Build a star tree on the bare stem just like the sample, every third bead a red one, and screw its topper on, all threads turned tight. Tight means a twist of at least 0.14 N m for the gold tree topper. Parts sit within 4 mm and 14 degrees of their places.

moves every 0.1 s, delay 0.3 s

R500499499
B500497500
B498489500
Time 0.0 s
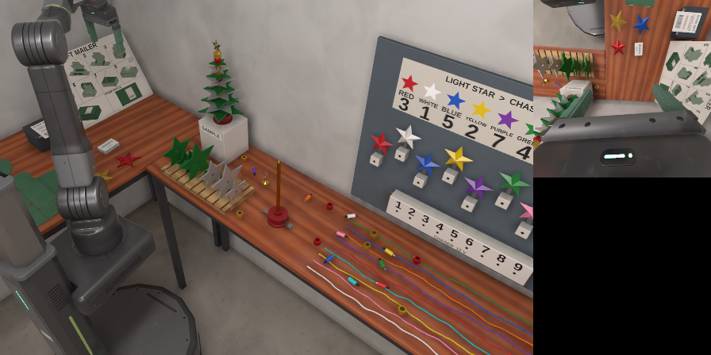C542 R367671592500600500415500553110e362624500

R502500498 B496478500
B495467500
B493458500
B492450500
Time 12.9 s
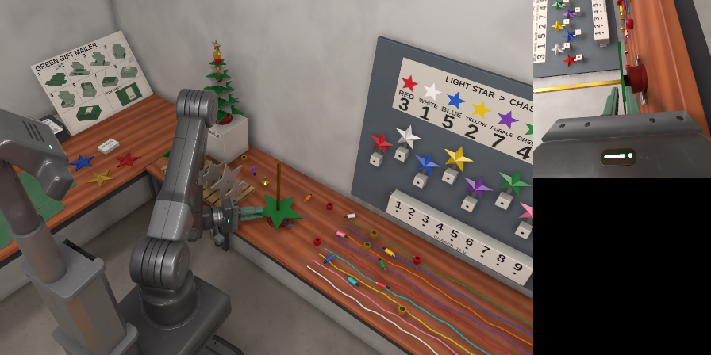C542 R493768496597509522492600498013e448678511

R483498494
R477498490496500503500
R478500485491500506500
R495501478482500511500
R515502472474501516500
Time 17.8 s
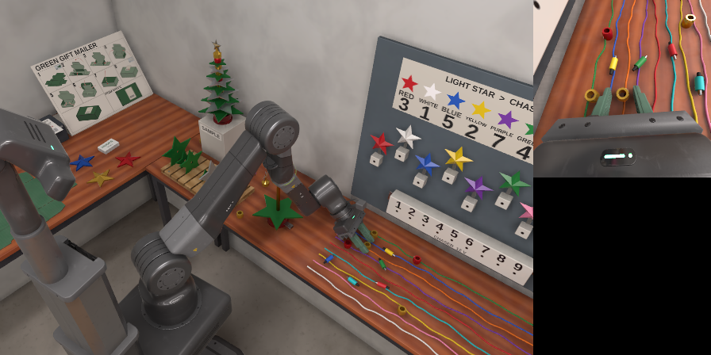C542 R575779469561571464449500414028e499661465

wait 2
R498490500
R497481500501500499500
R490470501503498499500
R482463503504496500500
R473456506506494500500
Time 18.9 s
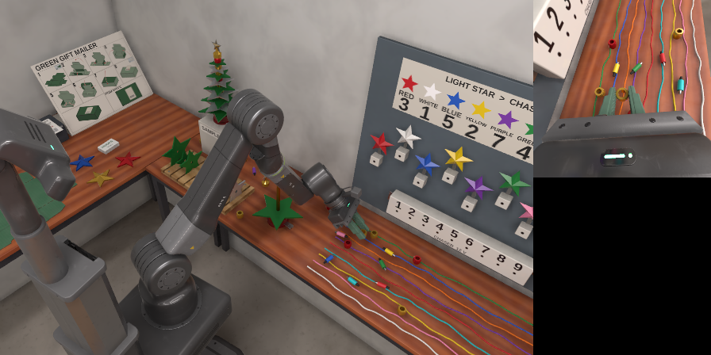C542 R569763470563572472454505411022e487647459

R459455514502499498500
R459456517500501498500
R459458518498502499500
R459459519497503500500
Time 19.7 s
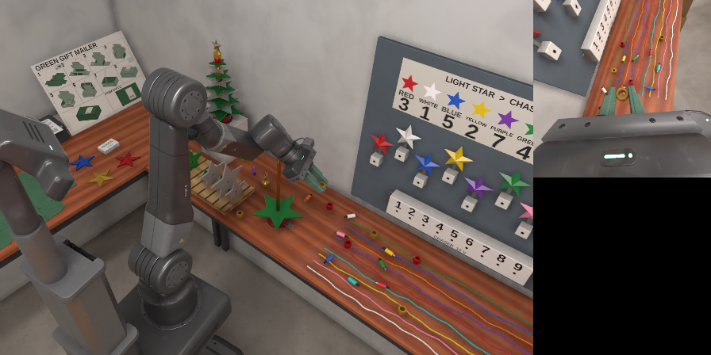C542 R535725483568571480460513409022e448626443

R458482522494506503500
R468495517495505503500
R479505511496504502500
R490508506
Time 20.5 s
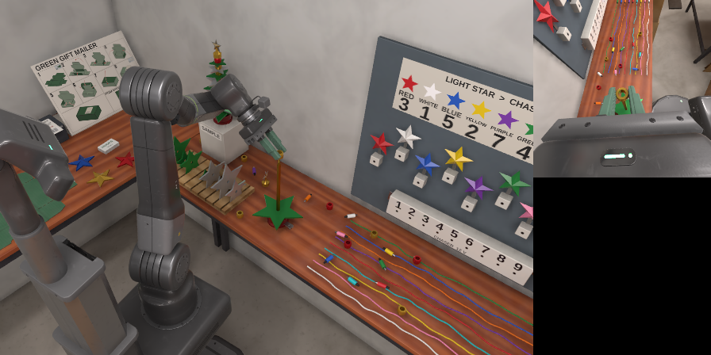C542 R506710498561570464449501414022e438626446

hold
R500500499
R501500499
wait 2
R500500499
hold
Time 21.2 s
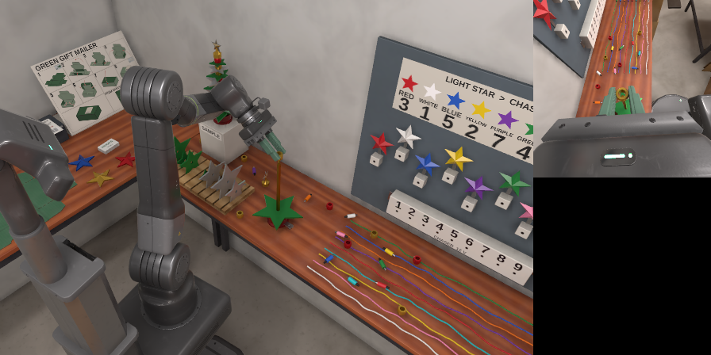C542 R506712498561571464448501414022e438626447

hold
R500503499
R500507500
R500510500
R499511499500500501500
R499513499
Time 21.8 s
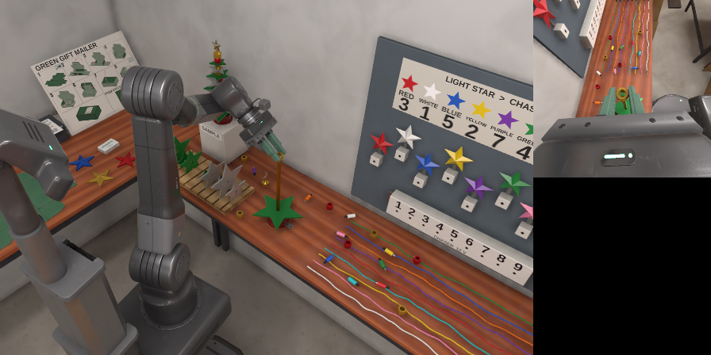C542 R507713498561571464448501414022e438626447

R500516499
R500526499
R500536500
R500545500
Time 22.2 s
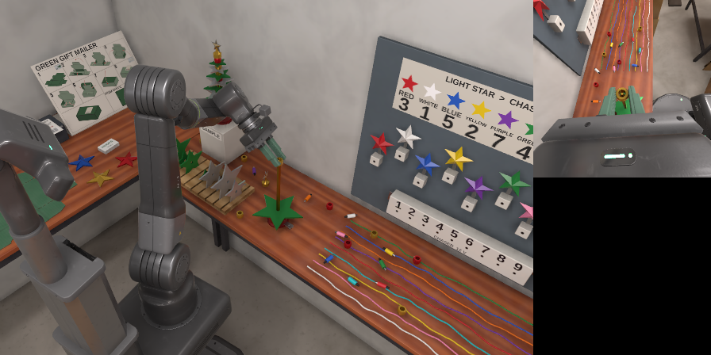C542 R507718498560571464448500414022e439627450

R500549499
R500551499
R500550499
R500548500
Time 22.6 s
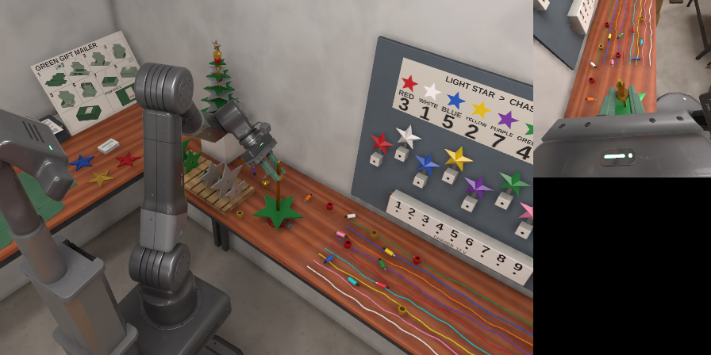C542 R507735498561571463448500414022e442630459

R499544500
R500535499
R500525498
R500515499
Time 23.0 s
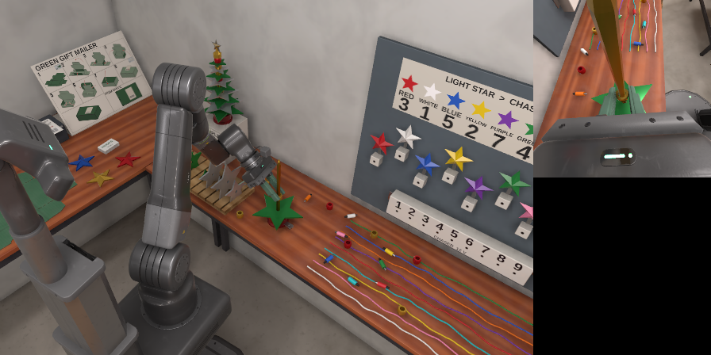C542 R507756498560571463448500414022e446638473

R500508499
R500503499
hold
hold
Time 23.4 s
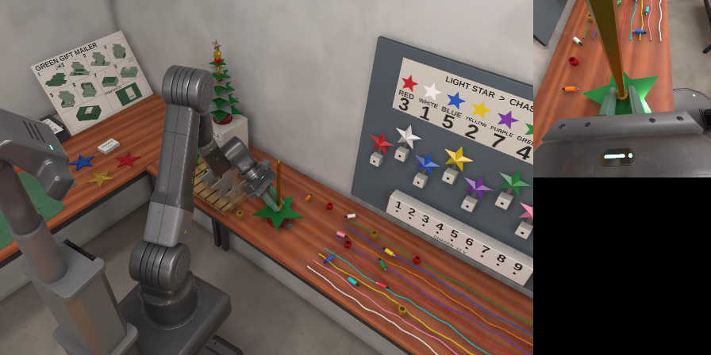C542 R507766498560571464448500414022e450644482

R499499499500500500511
hold
hold
hold
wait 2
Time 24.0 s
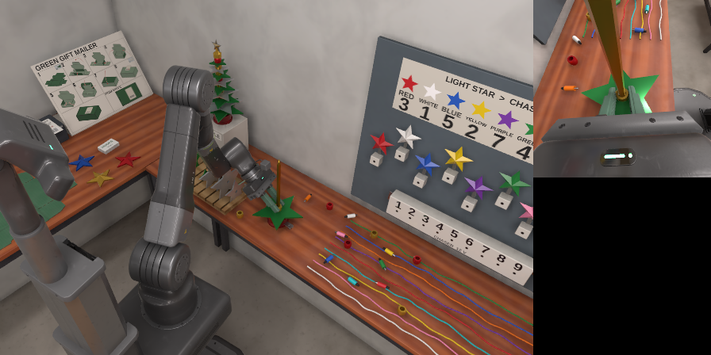C542 R507766498560571464448500414026e450645482

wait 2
R495494502
R489487506
R483480510503504500500
R479478511507510500500
R476478512513519501500
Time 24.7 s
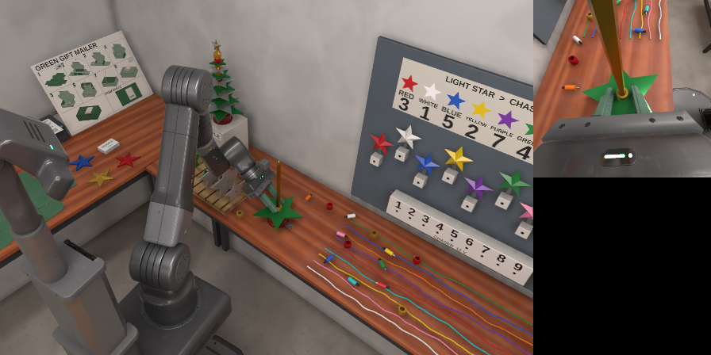C542 R505765499560571464449500414033e449644482

R474479514518526501500
R472479516520531502500
R470478517521534503487
R469478518522535504500
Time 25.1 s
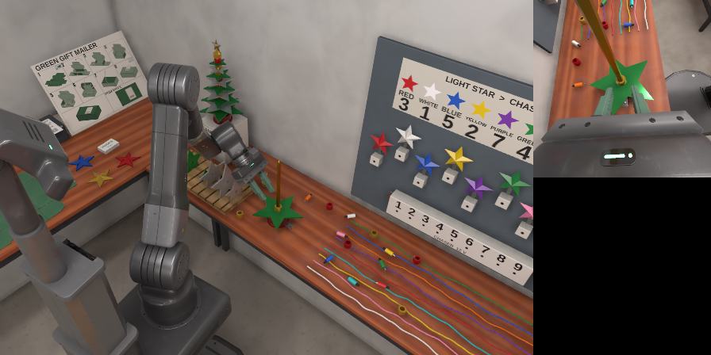C542 R496756505552577463432511427033e443639476

R469478519521535505500
R469478520521535506500
R469479521520535506500
R470483521519535506500
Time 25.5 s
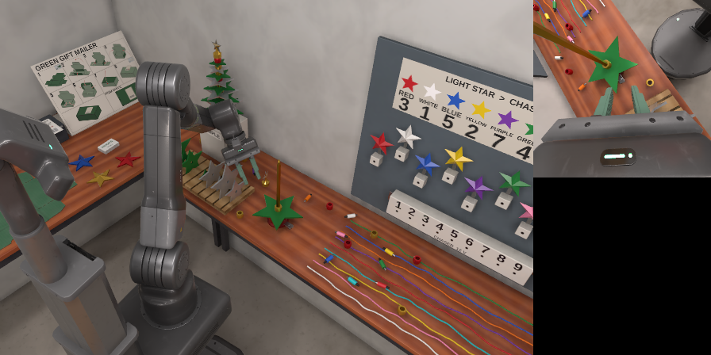C542 R483747512532589468406524474033e439634468

R472489520518535506500
R476495517515532506500
R481501514512527506500
R488507509509520505500
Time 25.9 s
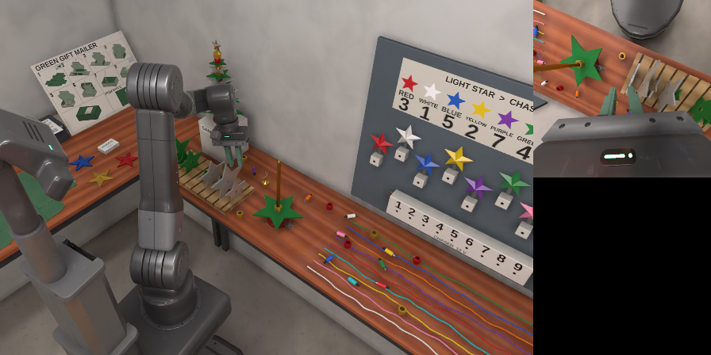C542 R470739522512598485406516530020e436630460

R493511505505513503500
R497510502503507502500
R499507500
R500503499
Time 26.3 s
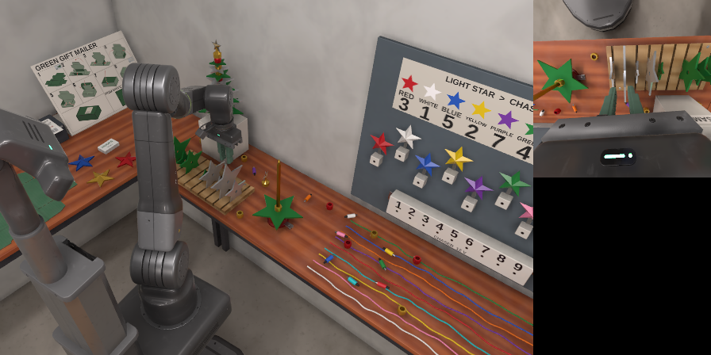C542 R463740527501600499422502563020e435629457

hold
hold
hold
R500507499
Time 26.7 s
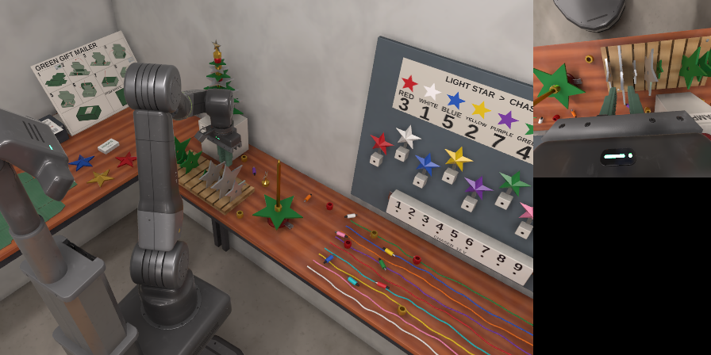C542 R462743528500600500425500566020e436629458

R500515499
R500519499
R500518499
R500513499
R500507499
R500503499
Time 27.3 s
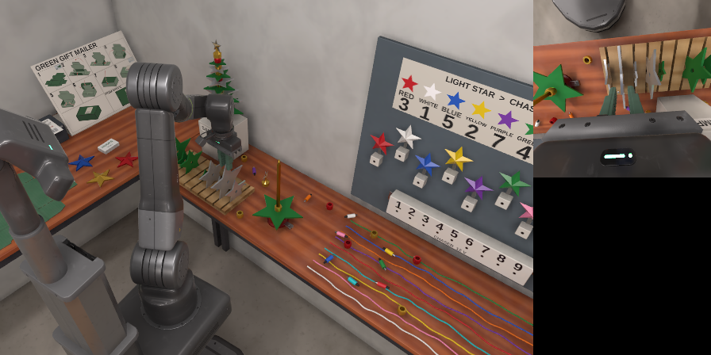C542 R462748528500600500424500566020e436631461

hold
hold
R500499499500499500480
hold
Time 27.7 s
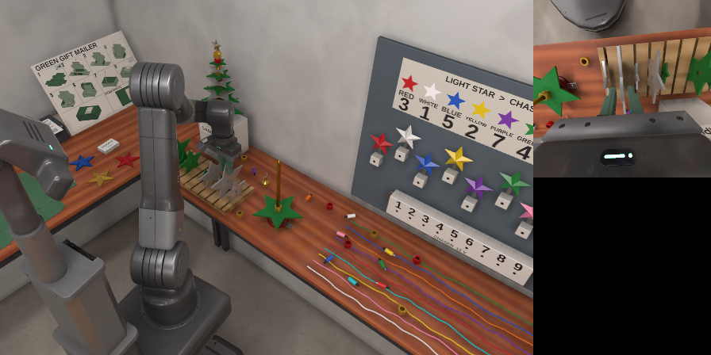C542 R462753528500600500424500566020e436632464

R500499499500500500500
hold
hold
hold
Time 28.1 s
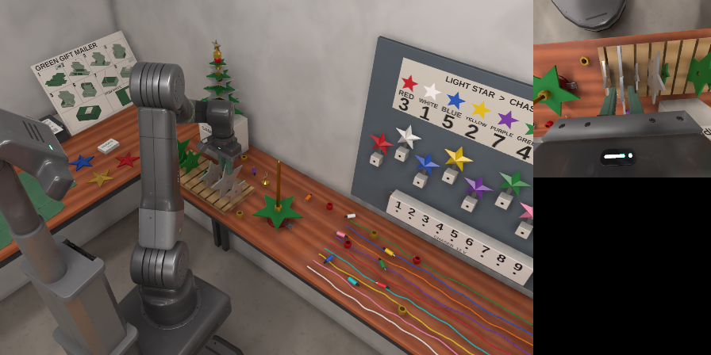C542 R462753528500600500424500565020e436632464

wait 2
R500491499
R500482498500501501500
R500478497501508505500
R500478495502516510500
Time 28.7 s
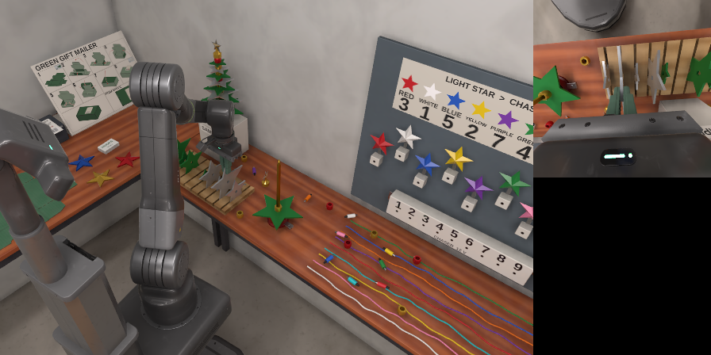C542 R462752528500600500424500565005e436632464

R501478494502524516500
R503478492502530520500
R505477491501533522500
R506475489500534523500
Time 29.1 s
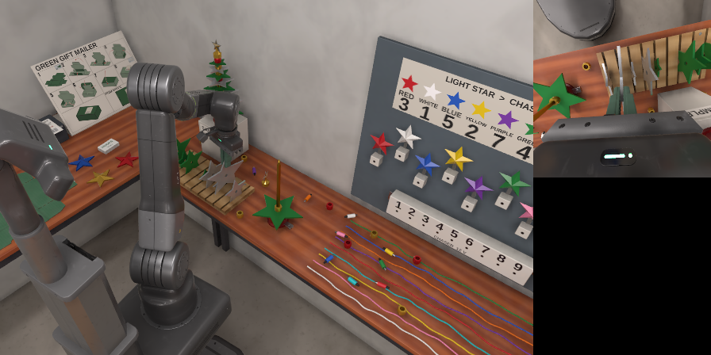C542 R462743527490599503436492576005e437630458

R508474487498533523500
R511474485496532524500
R515474484494531525500
R518474482492531526500
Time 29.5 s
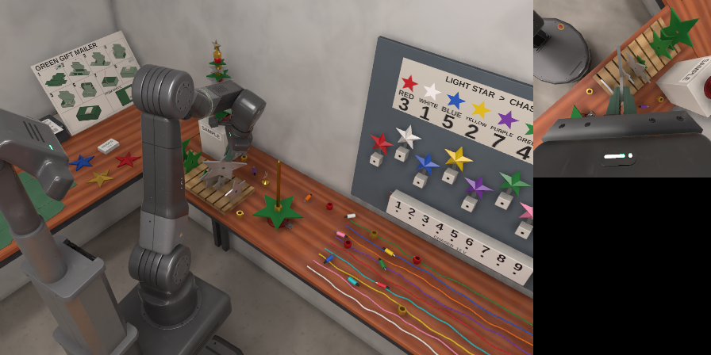C542 R465733523463591516485478596005e443627451

R521475480490530526500
R524477479489529526500
R526479479488528527500
R527481478488526528500
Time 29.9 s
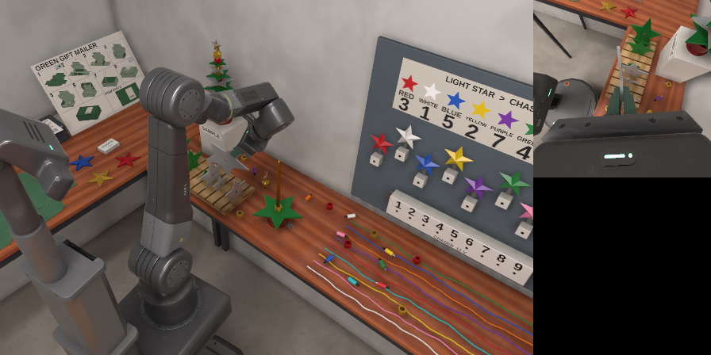C542 R472722516442576530537492592005e448626444

R527484479488525529500
R527486479488524531500
R527489480488523532500
R527491481488522532500
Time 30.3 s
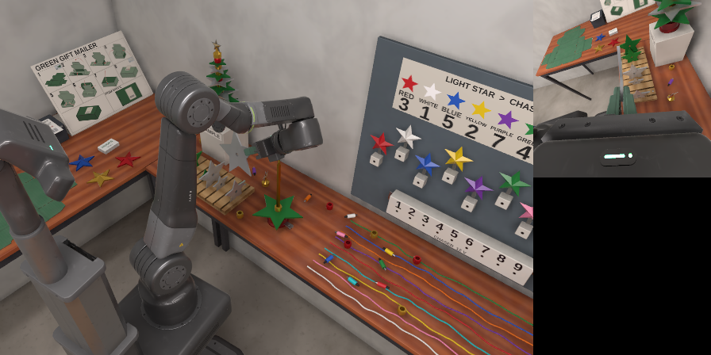C542 R483714507430556545567528568005e456627440

R527493482488521532500
R526495483489520533500
R525497485489519534500
R523500486489519534500
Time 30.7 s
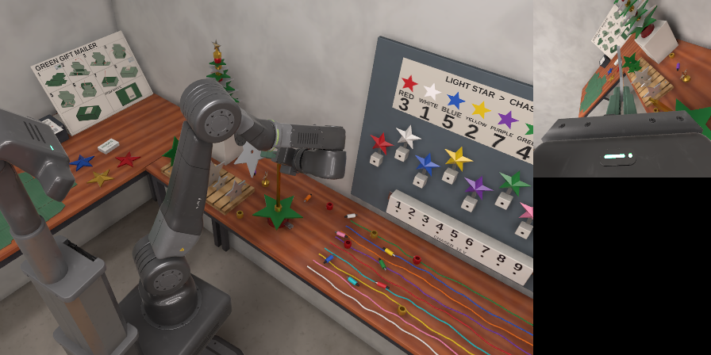C542 R495709498428531562562570536005e467630437

R520502488490516531500
R516504491492513526500
R511507494494510519500
R506509496496507512500
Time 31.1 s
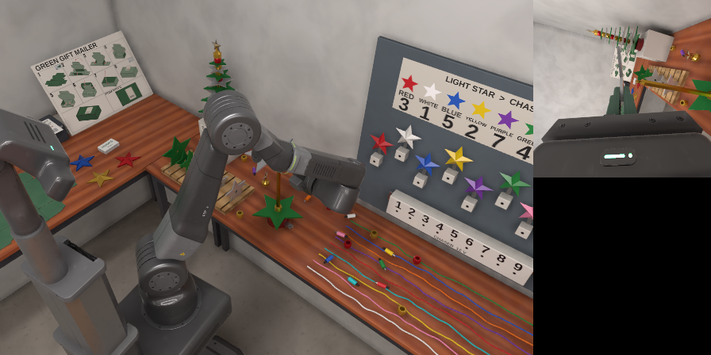C542 R506709492439509578526596510005e478634433

R502509498498503506500
R500507500
R499503500
R499501500500500500500
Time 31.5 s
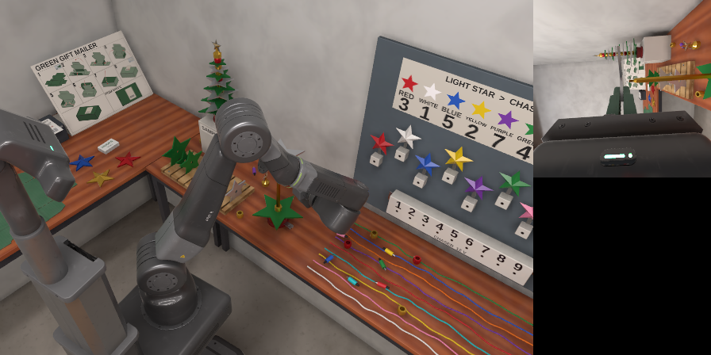C542 R511712489448500585501600500005e484637430

hold
hold
R498499500
hold
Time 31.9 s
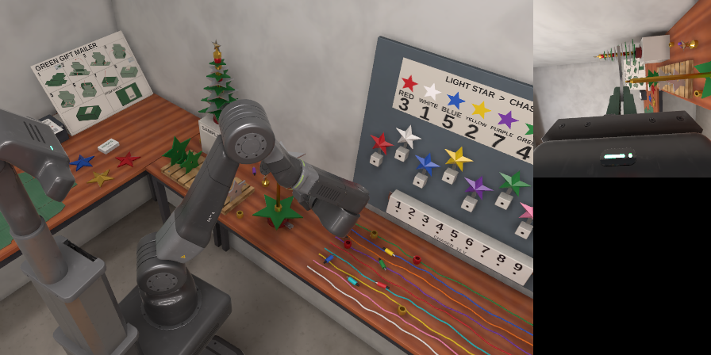C542 R511713489448500586500600500005e485638430

R497499500
R497499501
hold
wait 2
R498503500
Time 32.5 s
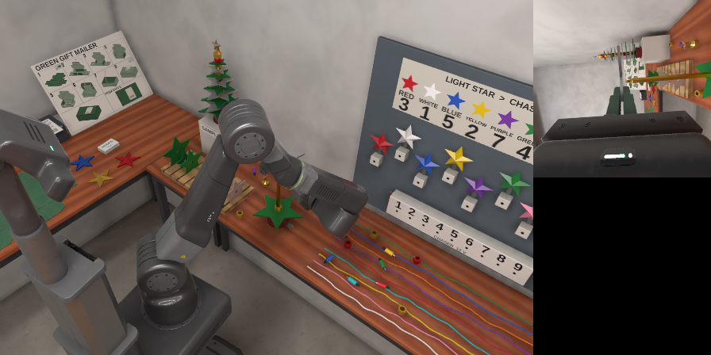C542 R511713490448500585500600500005e485638430

R498507500
R499510500
R499510500
R499512500
R498515500
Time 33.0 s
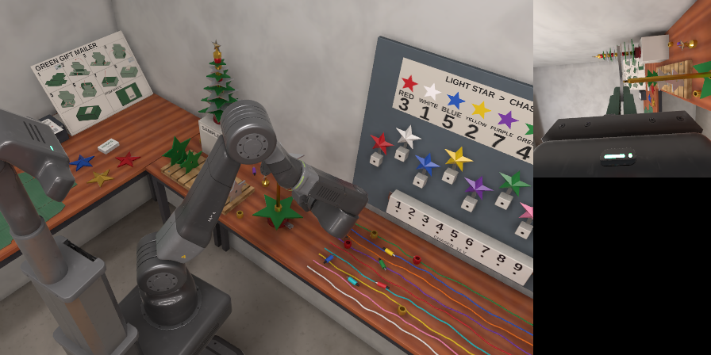C542 R511715490448500586500600500005e486638431

R498524500
R498533500
R499542500
R499547500
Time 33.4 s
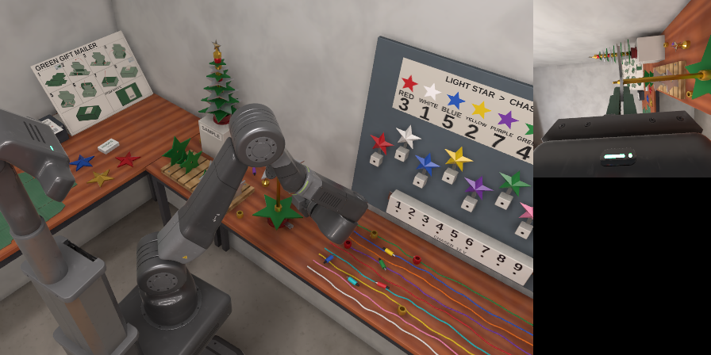C542 R511722490448500586500600500005e490641432

R499547500
R498545500498500499500
R498540500496500497500
R498535499495500496500
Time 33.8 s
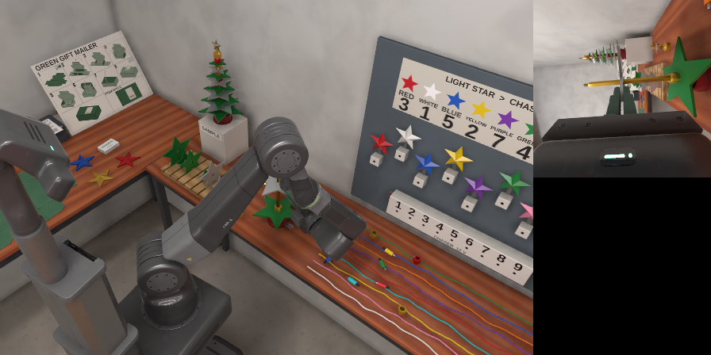C542 R511740490448500585500600500005e503652435

R499527500495500497500
R499519500496500498500
R499512500
R498507500
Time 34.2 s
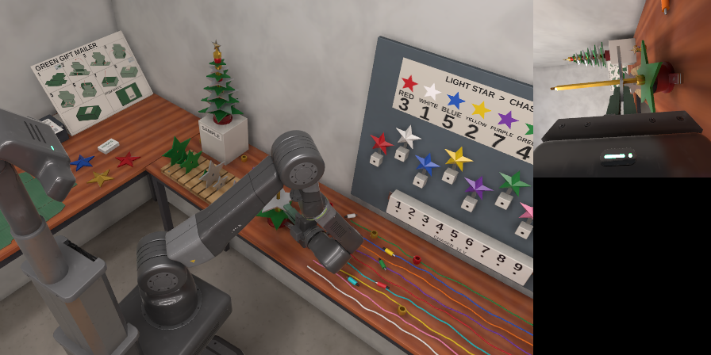C542 R511757489448506585503600495005e512662437

R498503500
hold
hold
R499499500500500500510
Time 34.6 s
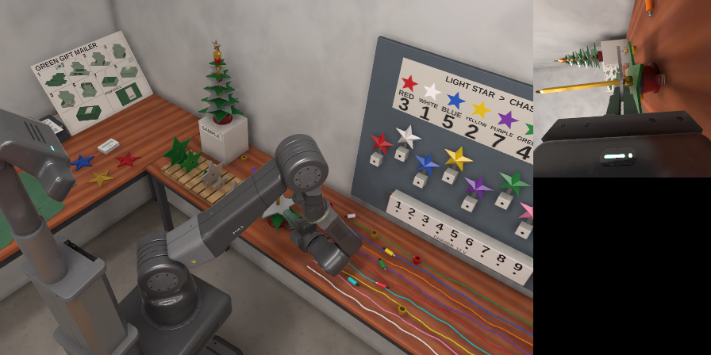C542 R511762490448509585504600492005e515666438

R499499500500500500509
hold
hold
hold
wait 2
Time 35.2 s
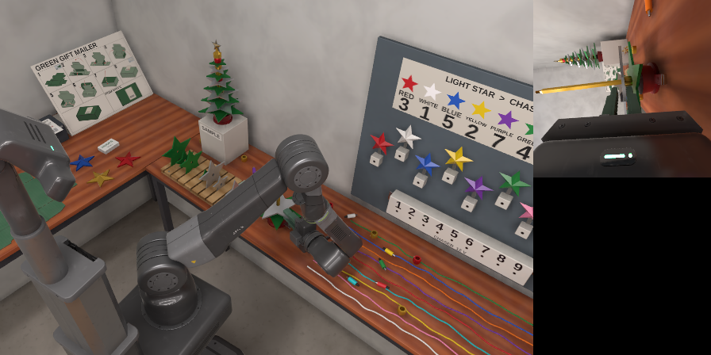C542 R511762490448509585504600492014e515666438

hold
hold
hold
R499500499
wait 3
R504498492
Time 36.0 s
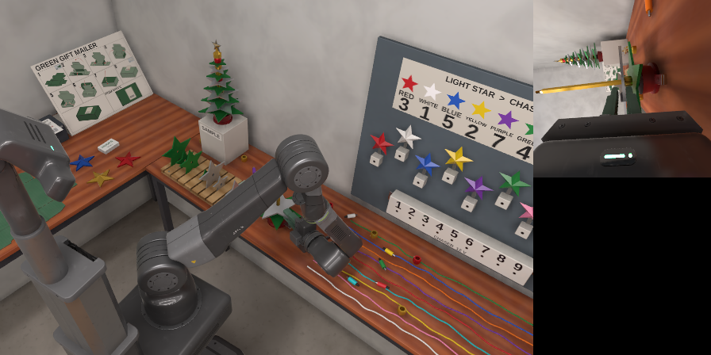C542 R511762490448509585504600492014e515666438

R510498484500500499500
R517498478499500496500
R524499477498500490500
R534500483495501480500
R543503492493502471510
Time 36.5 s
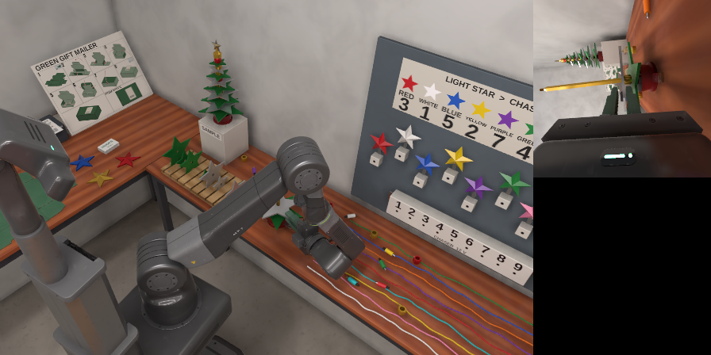C542 R513762486449509585505600492014e515666436

R552504500491502464500
R560504503490503461527
R566504505489503460500
R568504506489503459500
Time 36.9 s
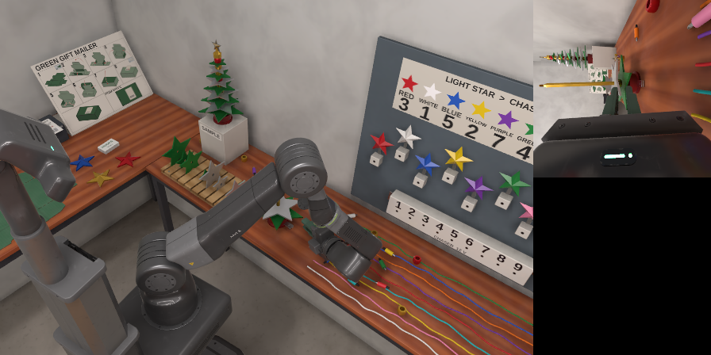C542 R527763479455528585531594486014e513661430

R566504506489502460500
R562503505490502462500
R552505504490502467500
R541507503491502472500
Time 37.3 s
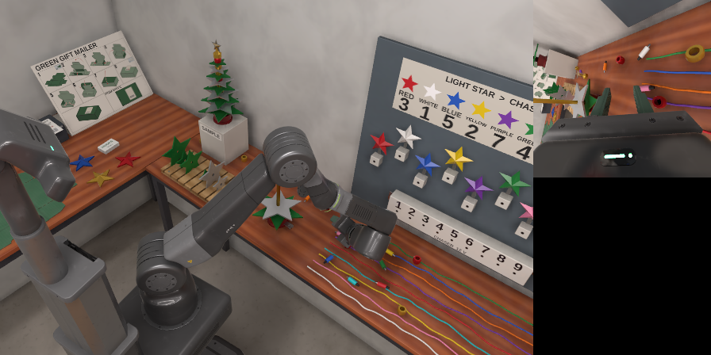C542 R555765481483559579576559472041e507655432

R527511502493501480500
R515514501495501488500
R506512500497501494500
R501507500499500497500
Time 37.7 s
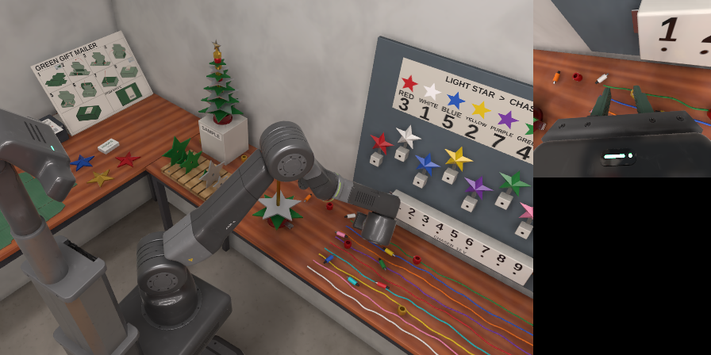C542 R578767482517570570593513465041e506655436

R499503500
hold
hold
hold
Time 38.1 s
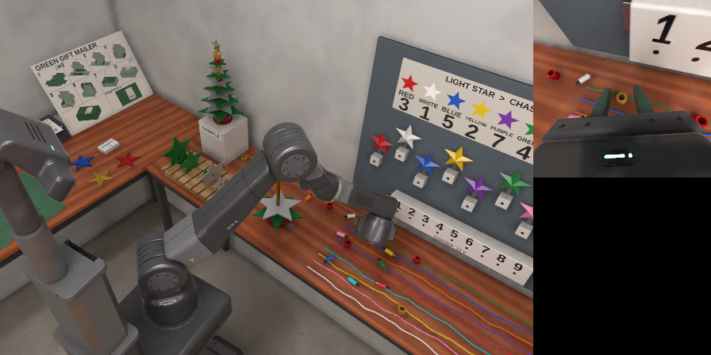C542 R583772482525571566594500465041e508657437

R498505500
R497510500
R497513500
R498511499500501500500
R498508499
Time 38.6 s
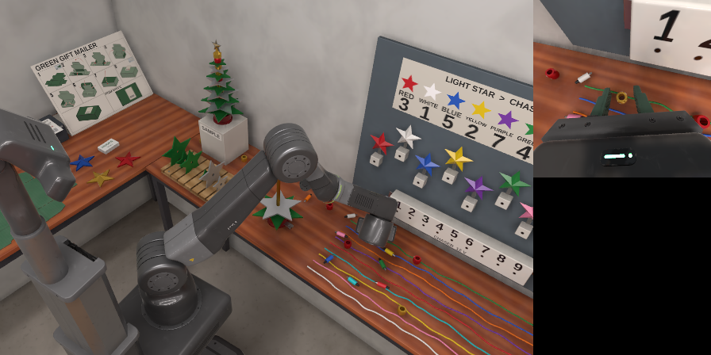C542 R582773482525571566594500465041e508658438

R498504499
R498501500
hold
R499499500500500500460
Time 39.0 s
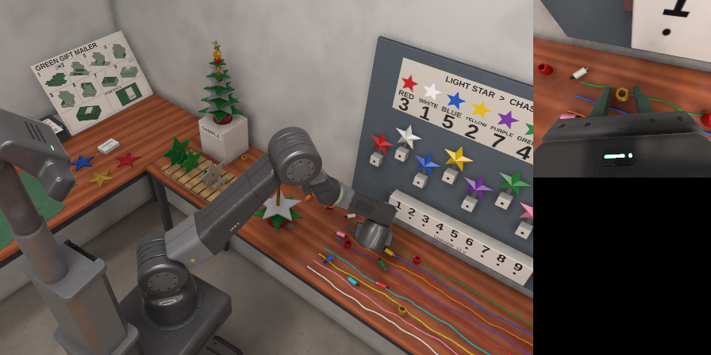C542 R582778482526571566593500464041e511661438

hold
hold
hold
hold
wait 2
